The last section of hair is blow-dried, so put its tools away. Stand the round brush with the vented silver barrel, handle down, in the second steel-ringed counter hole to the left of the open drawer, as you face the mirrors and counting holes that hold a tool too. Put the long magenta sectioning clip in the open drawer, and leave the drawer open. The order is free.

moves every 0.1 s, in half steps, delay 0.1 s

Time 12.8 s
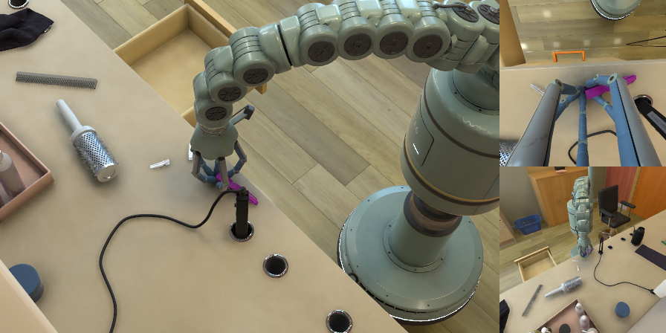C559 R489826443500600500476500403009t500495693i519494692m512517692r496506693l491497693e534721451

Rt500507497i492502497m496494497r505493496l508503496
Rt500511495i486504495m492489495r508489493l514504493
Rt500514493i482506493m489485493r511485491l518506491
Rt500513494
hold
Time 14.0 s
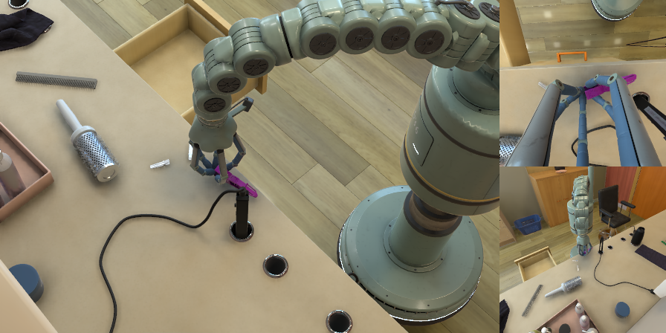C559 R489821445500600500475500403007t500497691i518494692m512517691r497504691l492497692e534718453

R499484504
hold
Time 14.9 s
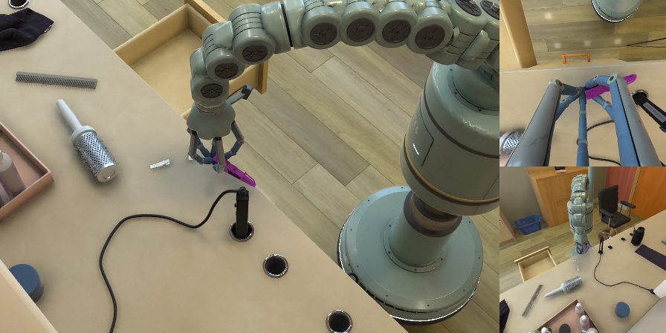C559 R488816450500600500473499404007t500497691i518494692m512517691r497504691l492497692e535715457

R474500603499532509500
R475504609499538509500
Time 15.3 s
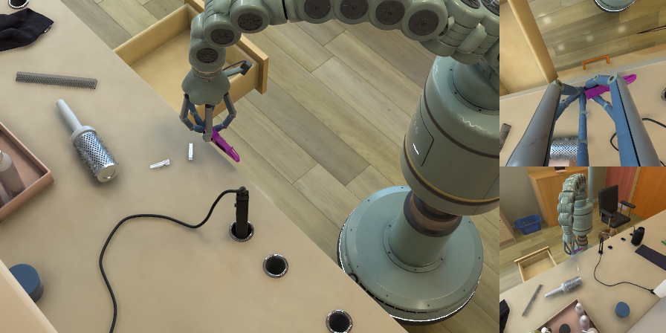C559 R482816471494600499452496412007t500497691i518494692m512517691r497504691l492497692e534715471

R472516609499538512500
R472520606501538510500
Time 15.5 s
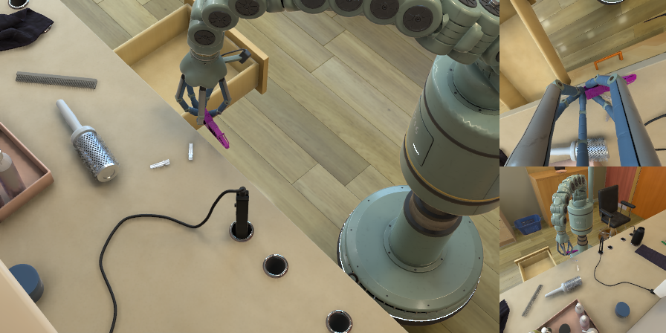C559 R479817482490600500441494419007t500497691i518494692m512517691r497504691l492497692e534717477

R470524605501538510500
R473534605499538512500
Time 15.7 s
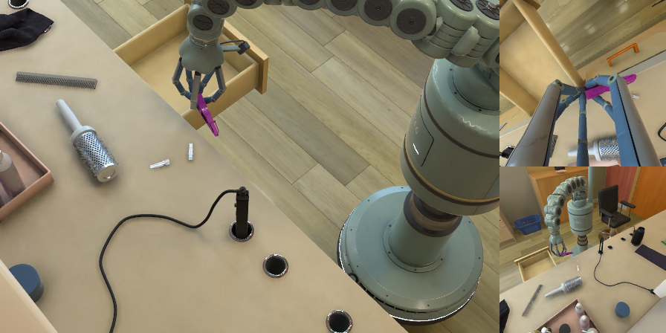C559 R476819494487599501431491429007t500497691i518494692m512517691r497504691l492497692e534721483

R472540602499538512500
R473548600499538512500
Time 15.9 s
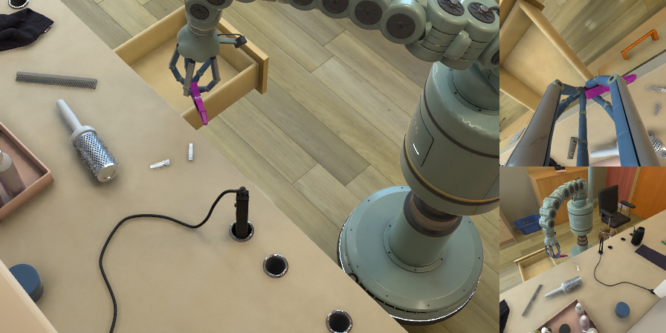C559 R473822505484599502422489439007t500497691i518494692m512517691r497504691l492497692e532726488

R474556593499538512500
R479564589501536510500
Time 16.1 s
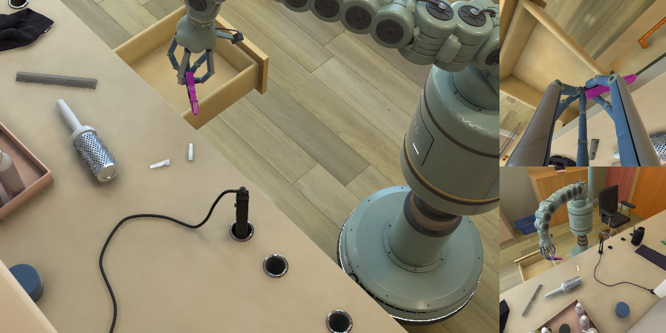C559 R470827516481598504414485450007t500497691i518494692m512517691r497504691l492497692e531733492

R477574581501530510500
R479586570500522507500
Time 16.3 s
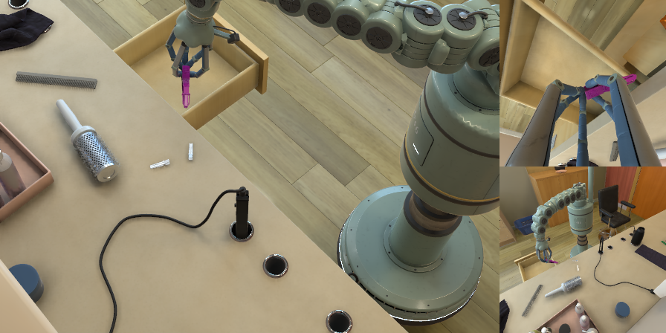C559 R468834525479597507409483462007t500497691i518494692m512517691r497504691l492497692e529742497

R484594559501512506500
R490600544e493570550
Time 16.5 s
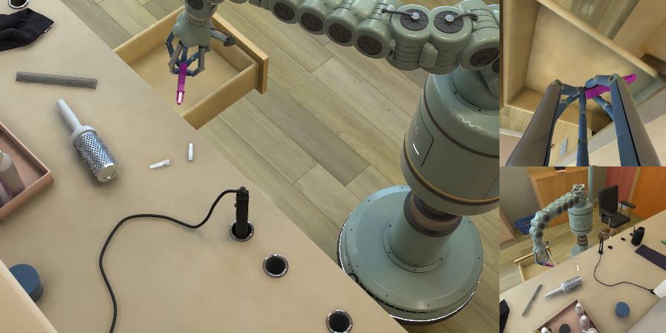C559 R466842533477597509406481470007t500497691i518494692m512517691r497504691l492497692e528752502

R492590526e493548546
R494572516e498538535
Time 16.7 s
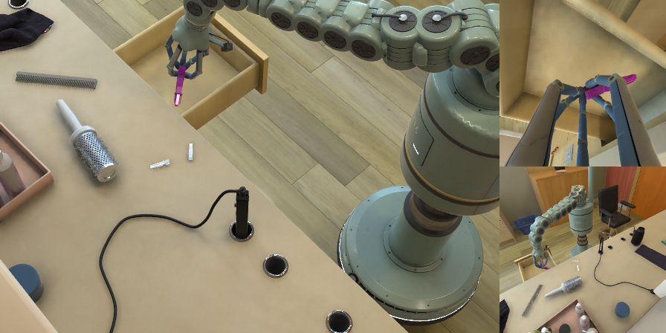C559 R465853538477597510406481472007t500497691i518494692m512517691r497504691l492497692e527761508

R497554505e502532523
R499538502e502520518
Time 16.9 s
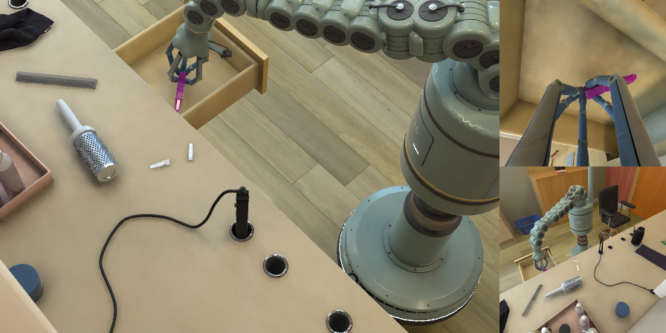C559 R464861540477597510406480472007t500497691i518494692m512517691r497504691l492497692e527767511

R500520500
hold
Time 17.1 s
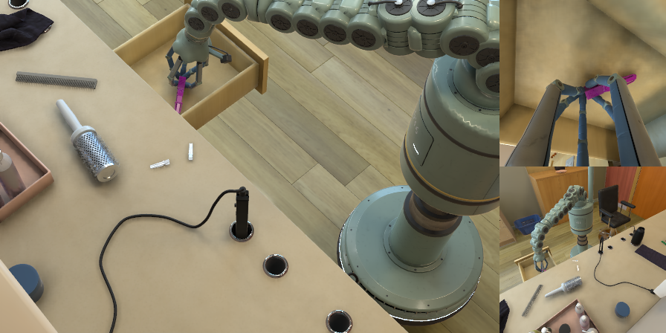C559 R464865540476597510406480472007t500497691i518494692m512517691r497504691l492497692e527770513

R499500497
hold
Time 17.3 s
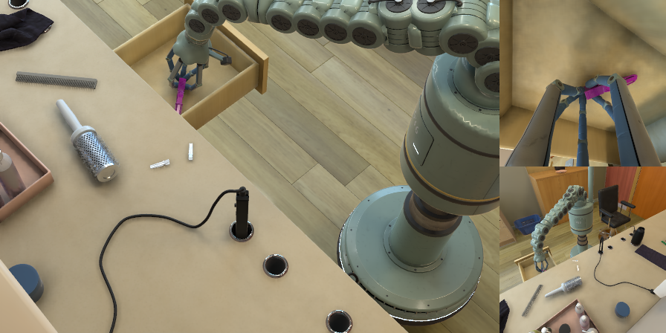C559 R464866540476597510406480472007t500497691i518494692m512517691r497504691l492497692e527770514

hold
R500500500
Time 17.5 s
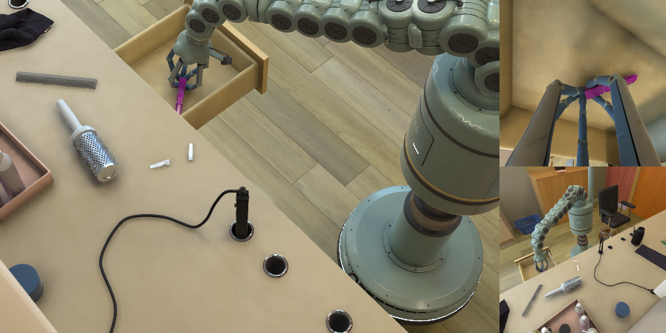C559 R464866540476597510406480472007t500497691i518494692m512517691r497504691l492497692e527770514

R500500500t500511495r510486492l517505492
Rt500501498i491503496m494492496r503496496l506502496
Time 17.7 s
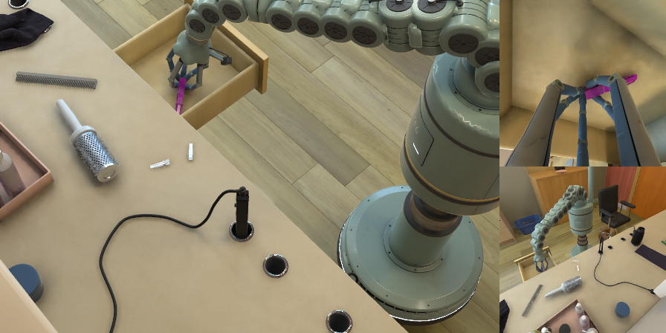C559 R464866540476597510406480472007t500497691i518494692m512517691r497504691l492497692e527769514

Rt500481500i506498498m503504499r491513499l487496499
Rt500472500i516495500m509512500r482524500l474492500
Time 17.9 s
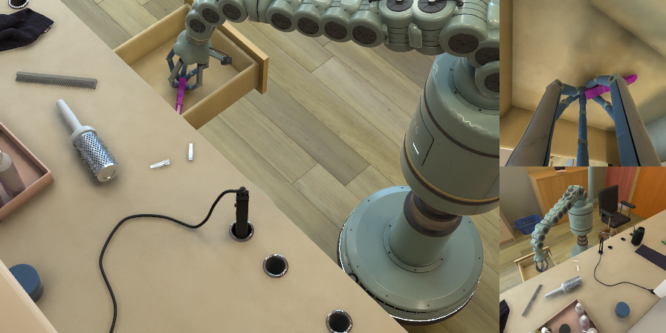C559 R464866540476597510406479472007t500497691i518494692m512517691r497505691l492497691e527769514

Ri519494501m510514501r483524502l475492501
Rt500483500i512496501
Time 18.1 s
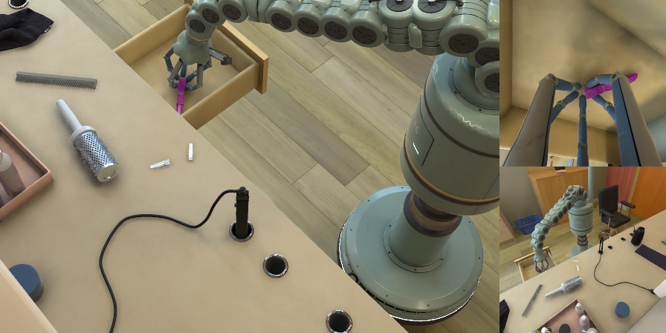C559 R464866540476597510406479472031t500479691i524492690m515521691r489516691l480494691e527769514

Rm503504500
hold
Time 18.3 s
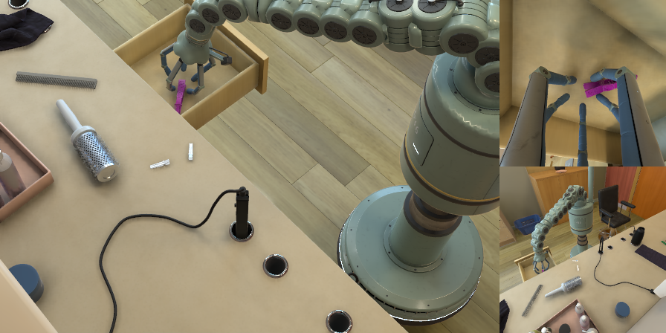C559 R464866540476597510406479472058t500468691i534489691m522530692r479529692l466489692e527769514

hold
Rm500499500
Ri502499500
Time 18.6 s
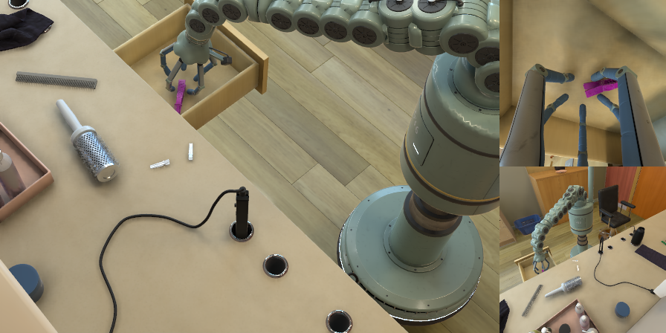C559 R464866540476597510406479472062t500463691i535489691m522530691r478530692l465489692e527769514

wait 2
R500482500t500494500i507498501m503505500r496505500l495498500
R498458499i509497501m504505500r496506500l494498500
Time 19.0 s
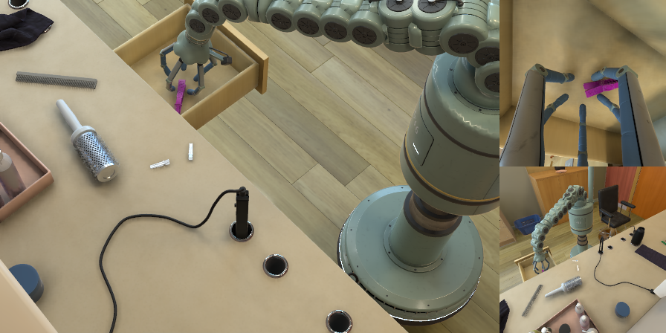C559 R464866540476597509406480472062t500462691i536488691m522530691r478530692l464488692e527769514

R496426492t500495500i505498500
R494404484i501500500
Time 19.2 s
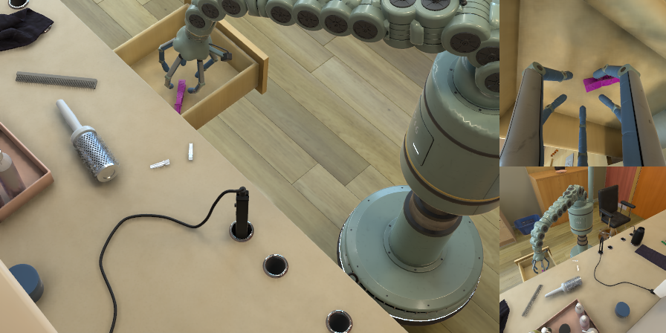C559 R464860540476597510406479472073t500457691i543486692m525534691r475534692l460487692e527764514

R492392473498498499500
R488392468499496502500i499500500
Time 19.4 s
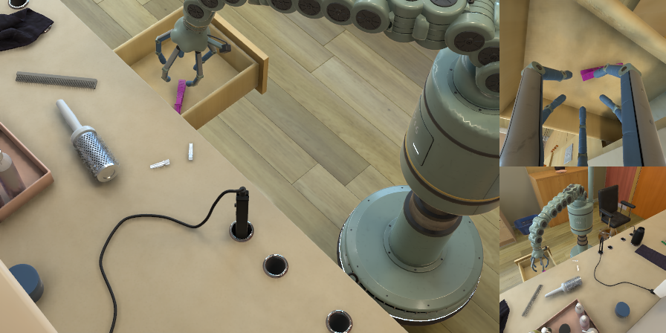C559 R463850538475596510407479472075t500456691i543486692m525535691r474535692l459487692e526754512

R486396457499488504500
R482402447499478509500
